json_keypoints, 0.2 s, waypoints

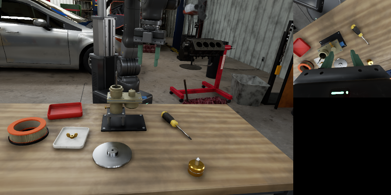R 391 -240 265, -1 0 -100, 91 42 -1, 52. Base. Camera 863 -846 439, -56 73 -39, 77 63 7
{"arm": {"points": [391.6, -239.3, 385.0, 358.1, -254.8, 265.3, 423.2, -224.8, 264.7]}, "base": [0.0, 0.0, 0.000]}

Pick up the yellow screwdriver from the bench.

{"arm": {"points": [433.9, -166.1, 355.0, 414.2, -196.0, 235.0, 453.4, -136.0, 235.0]}, "base": [0.1, 0.1, 0.000]}
